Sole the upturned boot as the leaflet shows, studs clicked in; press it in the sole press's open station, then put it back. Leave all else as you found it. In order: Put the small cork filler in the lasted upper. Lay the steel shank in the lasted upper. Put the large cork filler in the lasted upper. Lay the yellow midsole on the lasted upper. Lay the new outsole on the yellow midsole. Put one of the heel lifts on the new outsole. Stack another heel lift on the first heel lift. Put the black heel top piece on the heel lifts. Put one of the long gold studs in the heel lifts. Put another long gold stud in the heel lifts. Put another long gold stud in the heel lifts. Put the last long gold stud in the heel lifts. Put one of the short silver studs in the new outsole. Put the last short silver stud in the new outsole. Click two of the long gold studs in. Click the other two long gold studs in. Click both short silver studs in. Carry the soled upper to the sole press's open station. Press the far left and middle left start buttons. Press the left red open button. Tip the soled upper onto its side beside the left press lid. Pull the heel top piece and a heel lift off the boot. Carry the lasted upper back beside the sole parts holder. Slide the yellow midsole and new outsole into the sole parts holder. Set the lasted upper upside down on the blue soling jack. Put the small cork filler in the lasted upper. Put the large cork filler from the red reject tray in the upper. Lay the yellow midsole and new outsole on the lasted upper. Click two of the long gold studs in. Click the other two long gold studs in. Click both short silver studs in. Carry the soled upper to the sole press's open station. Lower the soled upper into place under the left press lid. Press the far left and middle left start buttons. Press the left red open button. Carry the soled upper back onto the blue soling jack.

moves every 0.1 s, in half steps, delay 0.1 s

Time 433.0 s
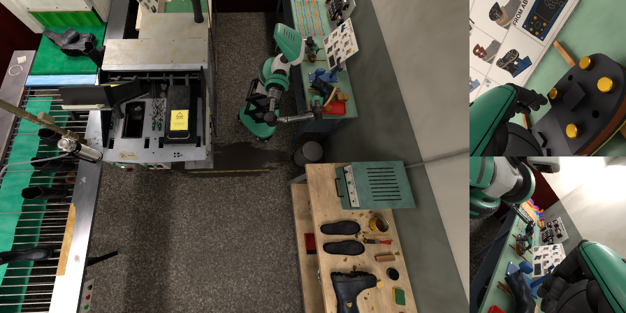C574 R651804446527587542498457590000t521544580i517548625m507544574r490540566l478538560e572815415 L714903664501594533400501500096t515512623i521394624m504394625r488393622l472395602e604861652

L494444498
L483442493
L472440489
L459440484
L451440478
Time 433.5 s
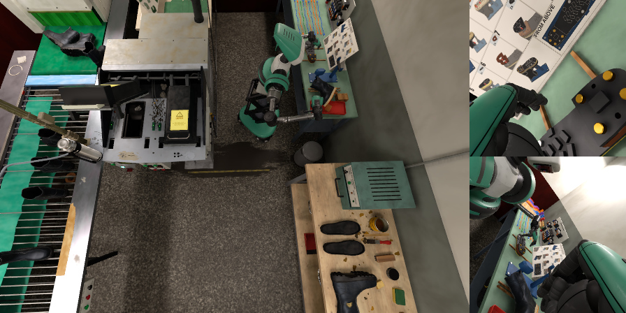C574 R651804447527587542498457590000t521544580i518548625m507544574r490540566l478538560e572815415 L711888663501594533400501500096t515512623i521394624m504394625r488393622l472395602e602858654

L445442476
L447442477
L452450479
L460458482
L476476490
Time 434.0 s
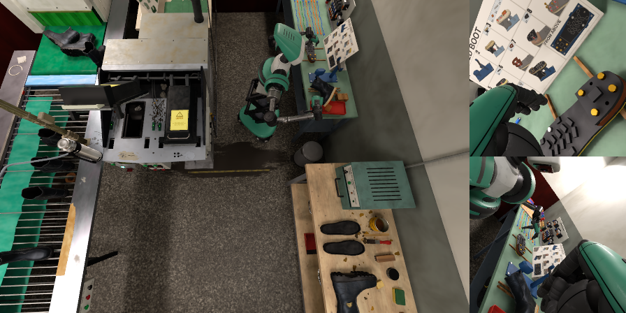C574 R651804446527587542498457590000t521544580i518548625m507544574r490540566l478538560e572815415 L697873656502594533400502500096t515512623i521394624m504394625r488393622l472395602e593858650

hold
hold
hold
hold
hold
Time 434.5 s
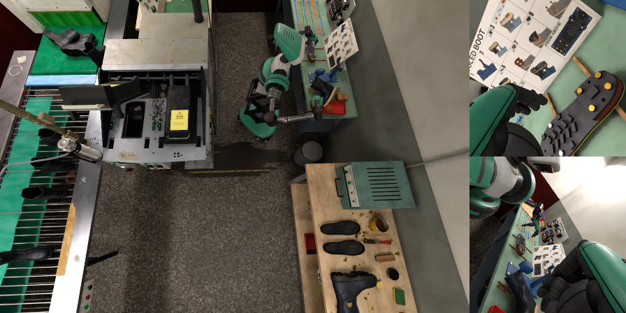C574 R651804447527587542498457590000t521544580i518548625m507544574r490540566l478538560e572815415 L695871656501594533400501500096t515512623i521394624m504394625r488393622l472395602e593858650

hold
L502500501
hold
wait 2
B500502500
B500510500
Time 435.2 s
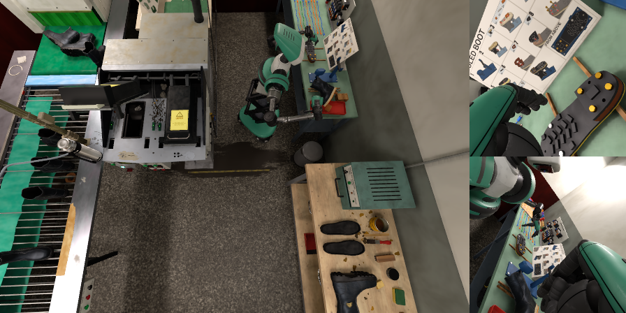C574 R651804446527587542498457590000t521544580i517548625m507544574r490540566l478538560e572815415 L695871656501594533400501500096t515512623i521394624m504394625r488393622l472395602e593858650

B499522500
B498534499
B498543499
B498550499
B497553500
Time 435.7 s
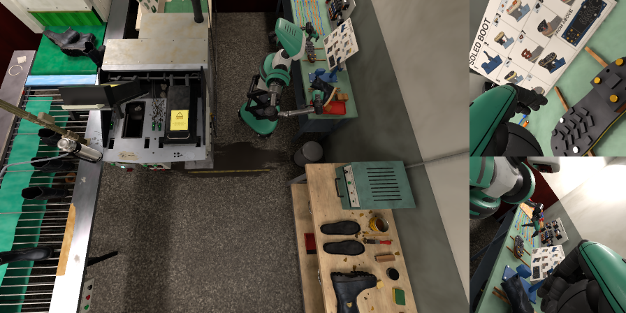C574 R654804461528587542498457590000t521544580i518548625m507544574r490540566l478538560e574815427 L698871670501594533400501501096t515512623i521394624m504394625r488393622l472395602e596858662

B497553499
B498551499
B498546499
B498538500
B498528500
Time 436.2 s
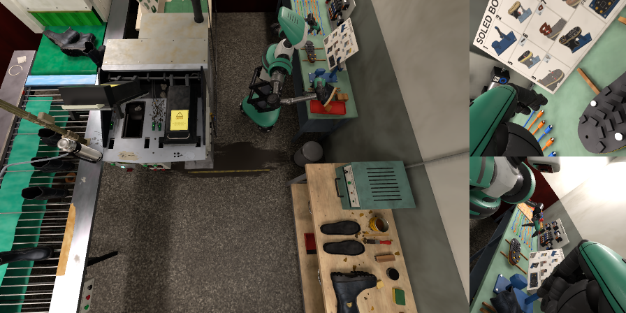C574 R660804487527587541499457590000t521544580i518548625m507544574r490540566l478538560e580815453 L705871696501594533400501501096t515512623i521394624m504394625r488393622l472395602e603858688

B499517500
hold
hold
hold
hold
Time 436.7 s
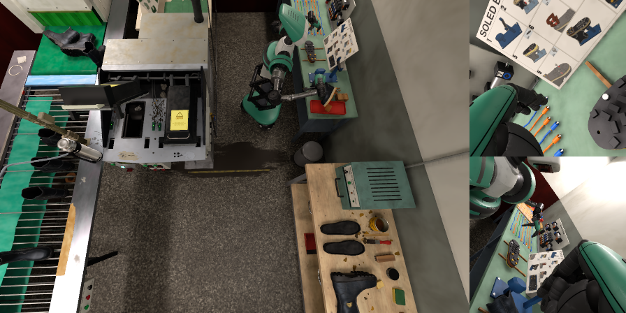C574 R661804491528587542499457590000t521544580i517548625m507544574r490540566l478538560e582815460 L706871701501594533400501501096t515512623i521394624m504394625r488393622l472395602e604858696

hold
hold
Rt500501505i499506502m500500503
Rt498495524i499523504m499502517r500498509l500499503
Rt496474541i501541503m498521540r499503531l500498521
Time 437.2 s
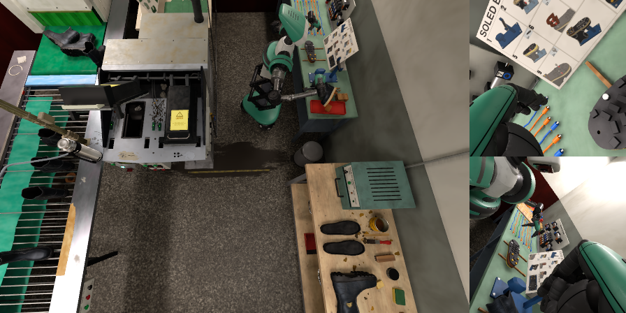C574 R661804492528587541499457590000t521544584i517551626m507544576r490540567l478538560e582815460 L706871701501594533400501501096t515512623i521394624m504394625r488393622l472395602e604858696

Rt495450536i502549498m498544544r497534552l498519544
Rt496450518i504537496m499554532r496561545l494555542
Rt498469503i503522495m500537513r499556523l493565520
Rt499486498m500523501r500535503l497544499
Ri501506498m500511499r501515498l499518493
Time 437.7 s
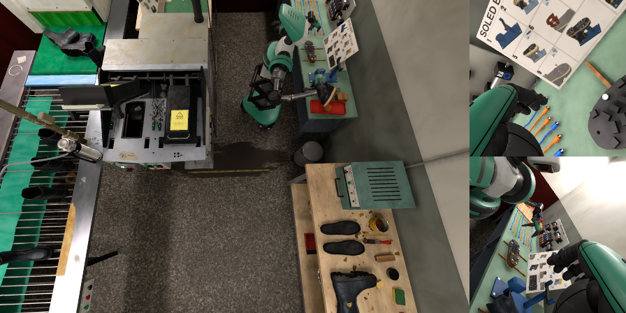C574 R661804492528587541499457590093t515491624i520601626m504598627r487596624l472593607e582815460 L706871701501594533400501501096t515512623i521394624m504394625r488393622l472395602e604858696

Rl500507496
R503504503496500499500l500504498 L503500493498504499500
R512518513487496495500l501500500 L508500475494510498500
R523534524478494489500l501500500 L513502458489518496500
R532548532471492486500 L514504448487524495500
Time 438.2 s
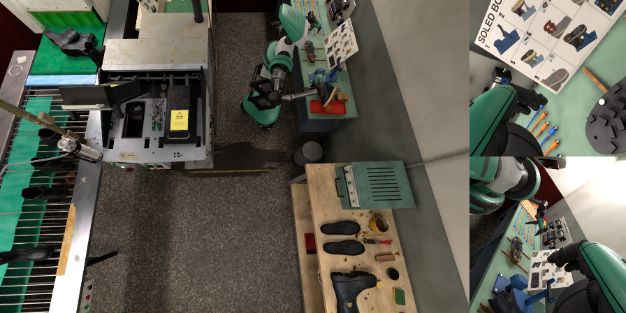C574 R663807493529588537496462593096t515488623i521603625m504606625r488606622l472603603e583815460 L707871697504595531400502505096t515512623i521394624m504394625r488393622l472395602e605859696

R535554536467492485500l499501499 L516504444487526495500
R536554538465492484500 L517502442485526494500
R535554537464492482500 L517504442485526494500
R534556539464490482500l500501500 L516504444485524494500
R532558539466488482500 L516504444485524494500
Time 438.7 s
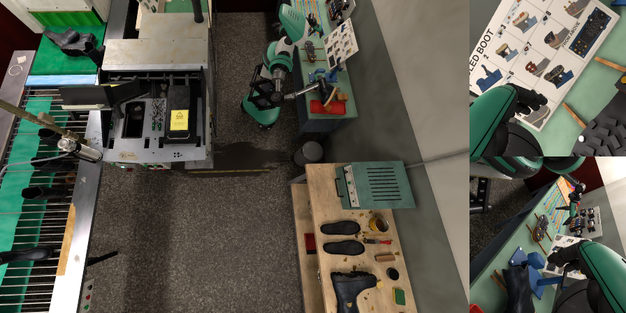C574 R672821502540591512486493599096t515488623i521603625m504607625r488606622l472604602e588817459 L712872682514598517404509527096t515512623i521394624m504394625r488393622l472395602e606861694

R530558538468486483500 L513504445485526494500
R527556534468484483500 L510504444485526494500
R523554533471480482500 L506504442487526495500
R520554532472478483500 L504506441485526494500e505504498
R518554531472476483500 L501506442485524494500
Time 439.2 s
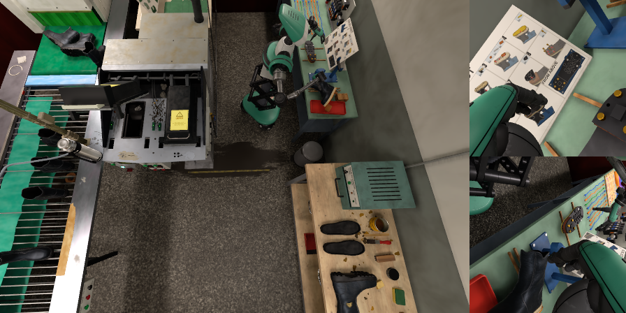C574 R680835510554584494474524594096t515488623i521603625m504607625r488606622l472605602e594820459 L714873667520598501413517547096t515512623i521394624m504394625r488393622l472395602e608863693

R516554530474476483500 L497506443485524494500
R516552530474474483500 L493506441485526494500
R516554530474474483500e521510502 L491508442485526494500
R516552530474474483500 L486508443487526495500
R514552529474474483500 L484508442486526497500
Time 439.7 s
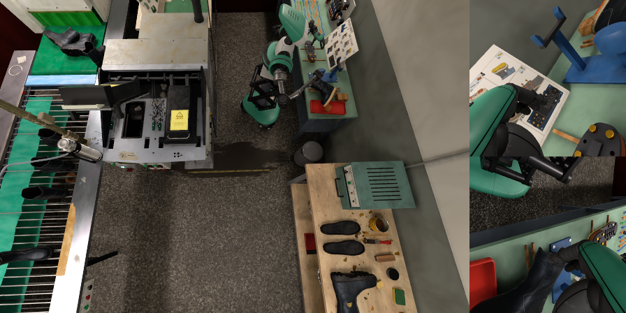C574 R685849518568572489460549577096t515488623i521603625m504607625r488606622l472605602e600824459 L713875651524596484427528562096t515512623i521394624m504394625r488393622l472395602e608865692

R515554527476474484500 L481508441484524496500
R516550524476474484500 L478510442485524494500
R515544521478476485500 L474510440485526494500
R513538516482476486500 L472510441485526494500
R513532511485478488500 L470510441485526494500
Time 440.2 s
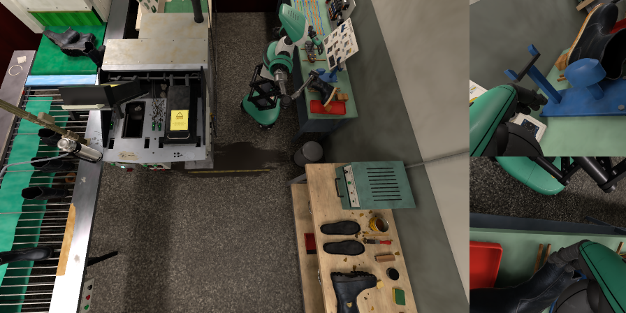C574 R690861525580559491454570555096t515488623i521603625m504607625r488606622l472605602e606829460 L707877636523592467444540573096t515512623i521394624m504394625r488393622l472395602e607868688

R513528510485480488500 L466512439486526497500
R512526509487480489500 L466512439486526497500
R512526507487480489500 L465512441487524495500
R514524503489478489500 L465510441485524494500
R514524503489478489500 L465510441487524495500
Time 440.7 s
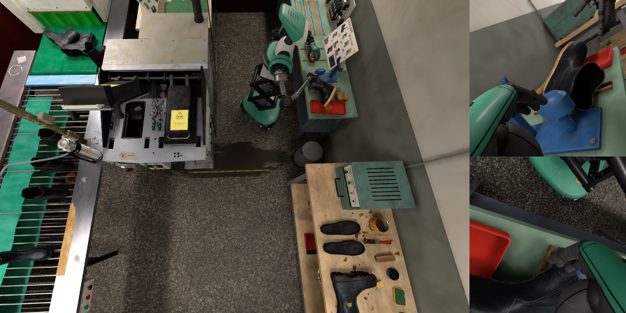C574 R694868527587549500454581537096t515488623i521603625m504607625r488606622l472605602e607833461 L698880620518586452463551578096t515512623i521394624m504394625r488393622l472395602e605872684

R514522503489478489500 L471510448488522497500
R516522504489480489500 L479506461490518498500
R516524504489480489500 L488504480
R516522504487480489500
R514522503487478489500 L500500500500500500500
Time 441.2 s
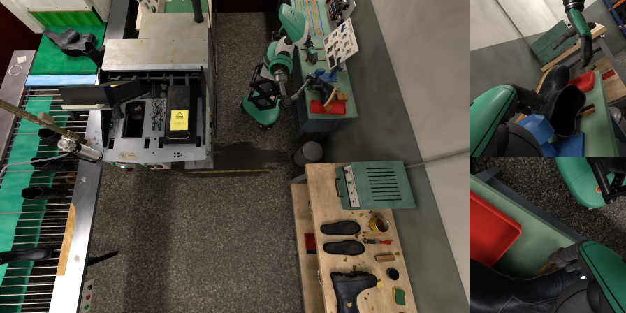C574 R698874529590541512457588520096t515488623i521603625m504607625r488606622l472605602e607835462 L693881610512582443476558578096t515512623i521394624m504394625r488393622l472395602e606874682

R514522503489478489500
R514524503489478489500
R516524504489478489500
R516522504489480489500
R514522503489480489500
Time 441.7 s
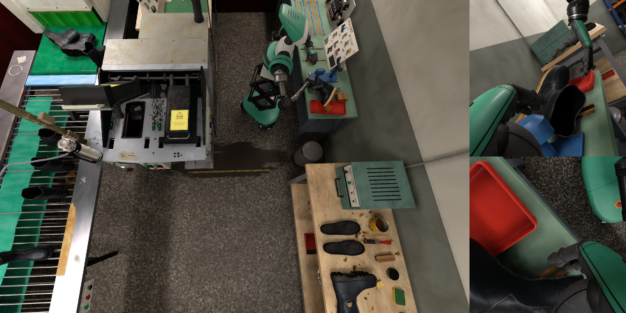C574 R702880530590534526464593503096t515488623i521603625m504607625r488606622l472605602e607837462 L693881610512582443476558578096t515512623i521394624m504394625r488393622l472395602e606874682

R514522503487478489500
R516522504487478489500
R516522504489478489500
R516522502488480491500
R514520503490482492500
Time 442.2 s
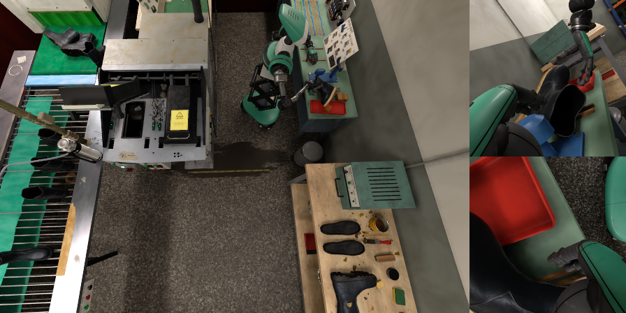C574 R706885532587528540474596488096t515488623i521603625m504607625r488606622l472605602e607839463 L693881610512582443476558578096t515512623i521394624m504394625r488393622l472395602e606874682

R510516502492486493500
hold
R502502501
R500500500500500500500
hold
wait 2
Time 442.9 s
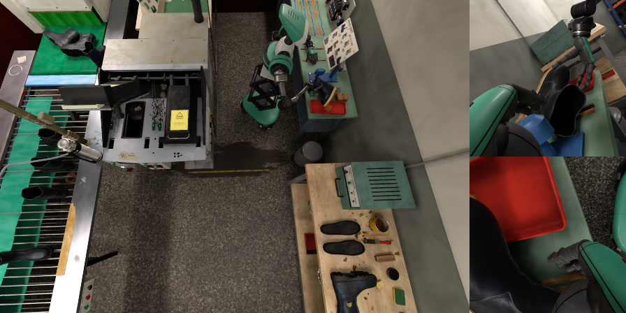C574 R708888532585527545480596481096t515488623i521603625m504607625r488606622l472605602e608841463 L693881610512582443476558578096t515512623i521394624m504394625r488393622l472395602e606874682

hold
R502498501
R503498503
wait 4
R513506501t500502501i500501500m500497500r500498500l500498501
R525514501501498498500
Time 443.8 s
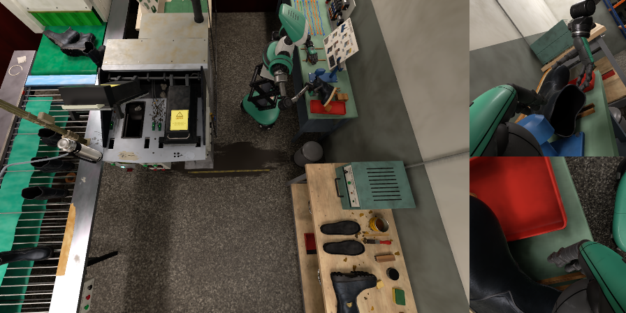C574 R708888533585527545480596481096t515488623i521603625m504607625r488606622l472605602e609841464 L693881610512582443476558578096t515512623i521394624m504394625r488393622l472395602e606874682

R532518502
R529516503
R527512507
R524508510
R523506511
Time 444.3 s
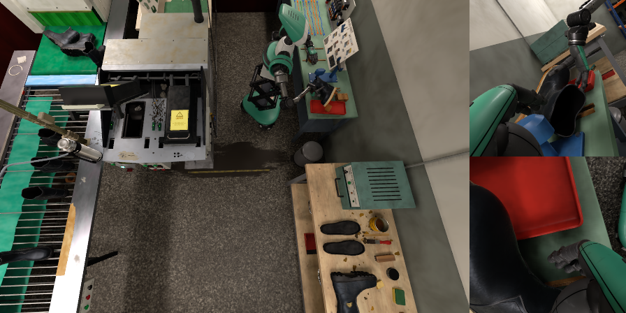C574 R715892534585526546481596481096t515490624i521604625m504604625r488604622l472603603e614844466 L693881610512582443476558578096t515512623i521394624m504394625r488393622l472395602e606874682

R523506513
R523508511
R521506513
R522506511e522502509
R522506511
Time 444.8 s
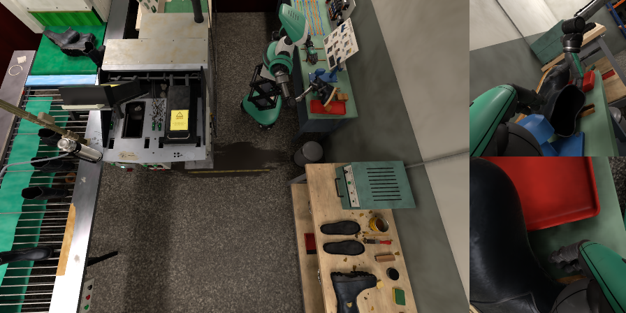C574 R721894537585526546481596481096t515490624i521604625m504604625r488604622l472603603e620847469 L693881610512582443476558578096t515512623i521394624m504394625r488393622l472395602e606874682

R523508511
R523508511
R523506513
R522506511
R521506513i500499500
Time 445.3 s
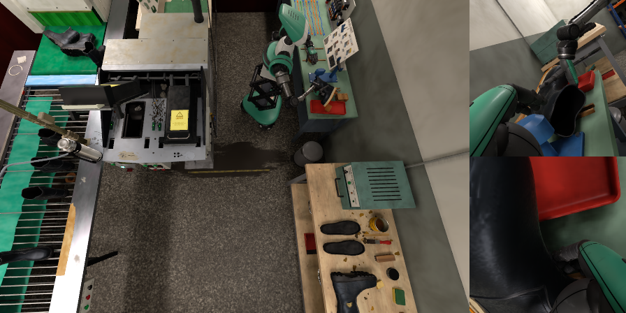C574 R727895540585526546481596481096t515490624i521604625m504604625r488604622l472603603e626848472 L693881610512582443476558578096t515512623i521394624m504394625r488393622l472395602e606874682

R522504511501500498500
R516502509
hold
Ri501497501
hold
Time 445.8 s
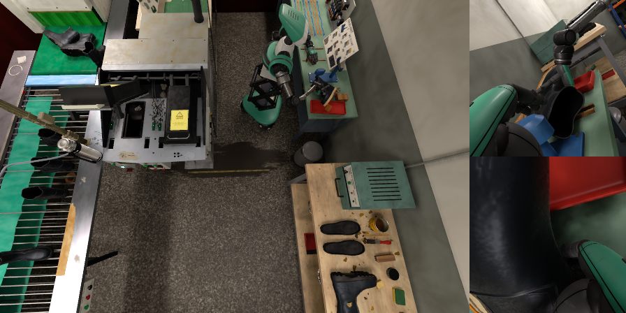C574 R731897542585526546481596482096t515490624i521605624m504604625r488604622l472603603e629850475 L693881610512582443476558578096t515512623i521394624m504394625r488393622l472395602e606874682

Rt500505501i500495502m500497500r500498500
Rt500507501m500495500r500496500l500498501
Ri500496501m500495500
Rt500504500i501500500m500495500r500496500
Rt500504500m500495500r500496500
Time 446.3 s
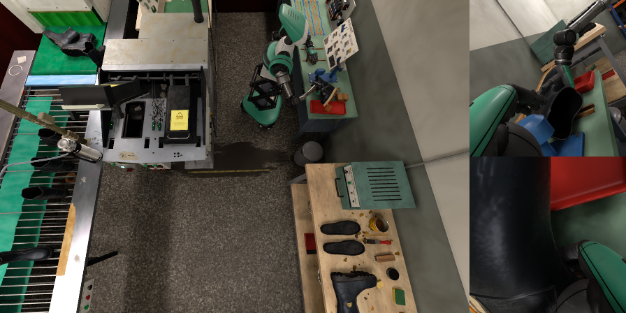C574 R730897542585526546481596482091t515496625i520605624m504599625r488601622l472601604e629850475 L693881610512582443476558578096t515512623i521394624m504394625r488393622l472395602e606874682

Rt500499500m500495500
Rt500508501i500493502m500497500r500497500l501497502
Rt501530500i500482504m500491500l501496502
Rt503551493i500471505m500486500
Rt503554490i500469504m500484499l500498501
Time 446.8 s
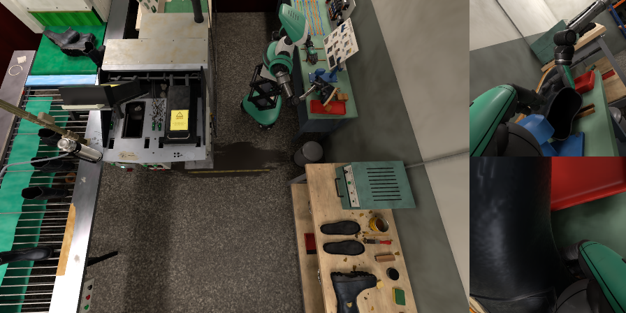C574 R730897542585526546481596482085t515501625i520604625m504596625r488596622l472599605e629850475 L693881610512582443476558578096t515512623i521394624m504394625r488393622l472395602e606874682

Ri500469504m500484499
Rr500493500
Ri500469504
Rr500493500
hold
hold
Rr500495500
hold
hold
Rr500496501
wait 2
R502492501498498499500r500493500
R498488499496498499500
R496484499495498496500
R494482498493498495500i500470504r500496500
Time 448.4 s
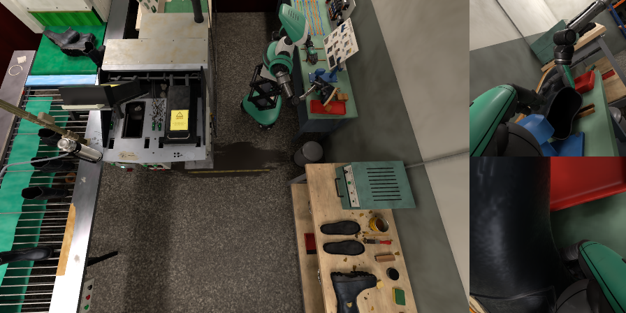C574 R730897542585526546480596481082t516503625i520604625m504596625r487595622l472597606e629850474 L693881610512582443476558578096t515512623i521394624m504394625r488393622l472395602e606874682

R491480496t501552490r501497500
R486484492494500498500
R484484487
R483486484
R483486484
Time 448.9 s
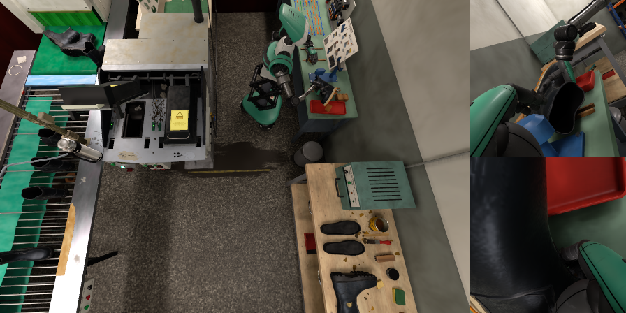C574 R728894540585527546482596478082t516503625i520604625m504596625r487595621l472597606e627848473 L693881610512582443476558578096t515512623i521394624m504394625r488393622l472395602e606874682

R482488486
R484486487
R485486488
R487482489
R490478492t500552490i501470504
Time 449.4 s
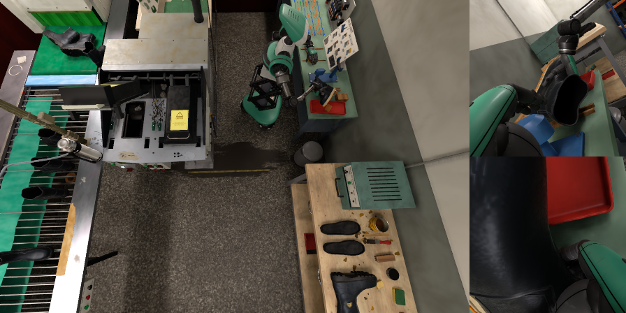C574 R724892536585527546482596478082t516503625i520604625m504596625r488595621l472597606e622846469 L693881610512582443476558578096t515512623i521394624m504394625r488393622l472395602e606874682

R492474493
R493476495
R495484496
hold
Rm501483499r500495501
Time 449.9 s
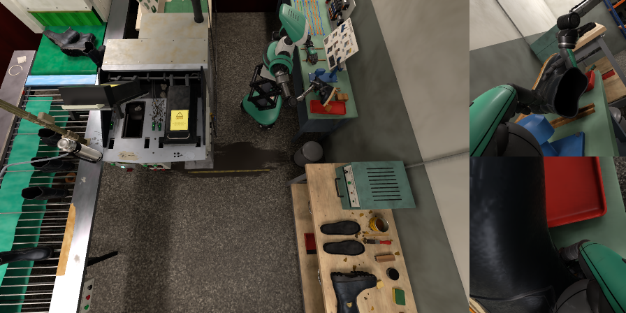C574 R722888534585526546482596478082t514503625i521604625m504596625r488596621l472597606e620844468 L693881610512582443476558578096t515512623i521394624m504394625r488393622l472395602e606874682

hold
R497494501495500496500
R497488501491500490500r501492501
R496484500489500485500
R496480499486502481500
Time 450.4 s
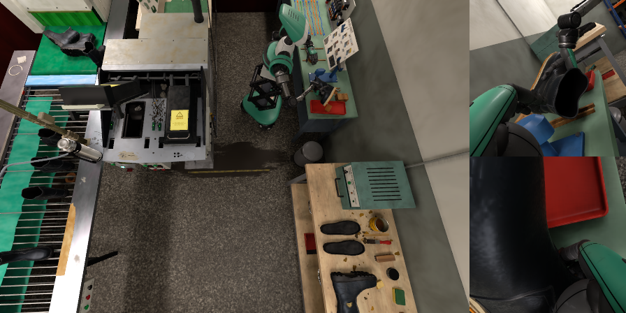C574 R723887534586524545486596475082t514503625i521604625m504596625r488596622l472597606e620844468 L693881610512582443476558578096t515512623i521394624m504394625r488393622l472395602e606874682

R496480499484502481500
R496480499484500481500
R496482499484500481500
R496482499485500479500
R496480499485502479500t503552490i499470504r500492501
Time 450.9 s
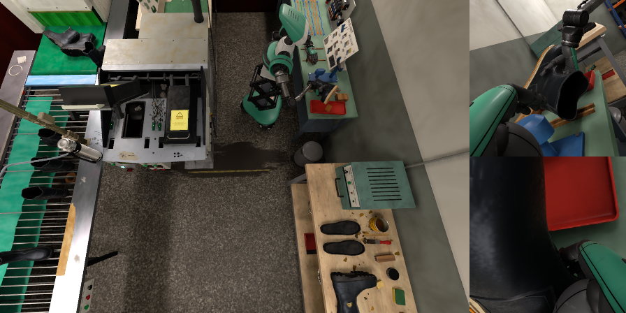C574 R722884534590516542501593464082t514503625i521604625m504596625r488596622l472597606e618845468 L693881610512582443476558578096t515512623i521394624m504394625r488393622l472395602e606874682

R496478499485502479500
R498480499486500481500
R498480499486500481500
R498480499484502481500
R496480499485502479500
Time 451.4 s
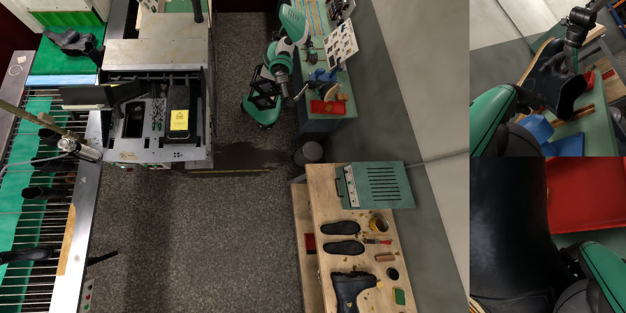C574 R722879533592505540515587454082t514503625i520604625m504596625r487595622l472597606e616847468 L693881610512582443476558578096t515512623i521394624m504394625r488393622l472395602e606874682

R497482501485500479500
R498480499484500481500
R498480499484500481500
R499480497485502479500
R497482497485502479500
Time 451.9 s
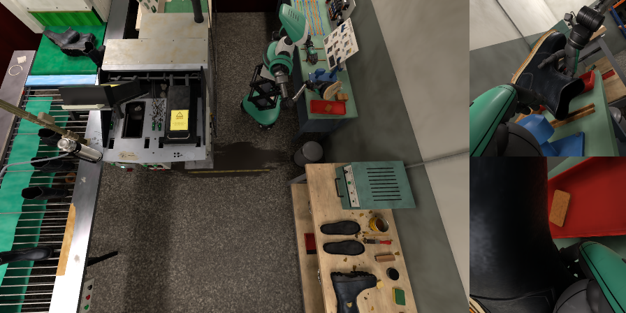C574 R722875533592494539529577443082t514503625i520604625m504596625r487595622l472597606e615849468 L693881610512582443476558578096t515512623i521394624m504394625r488393622l472395602e606874682

R496480499486500481500
R498478499486500481500 L497498501
R500480500486500481500
R498484499487502484500
R498488499491502490500t505552490m500484499
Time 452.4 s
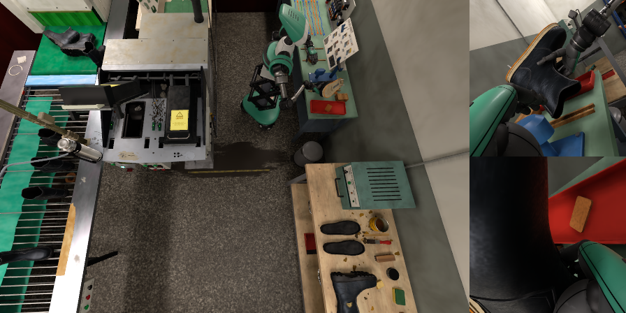C574 R722871532590484540540565435082t513503625i520604625m504596625r487595622l472597606e614852469 L693881610512582443476558578096t515512623i521394624m504394625r488393622l472395602e606874682

hold
hold
hold
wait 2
R497492501
hold
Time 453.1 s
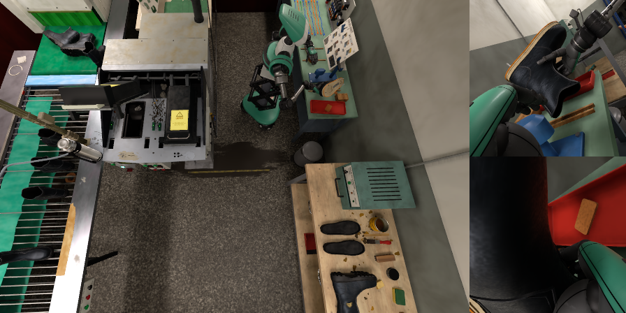C574 R721871532590482539541562434082t513503625i519604625m503596625r487595622l472597606e614852470 L693881610512582443476558578096t515512623i521394624m504394625r488393622l472395602e606874682

Rt506552490i501471504
hold
hold
R497496501494500493500
R498496499489500485500
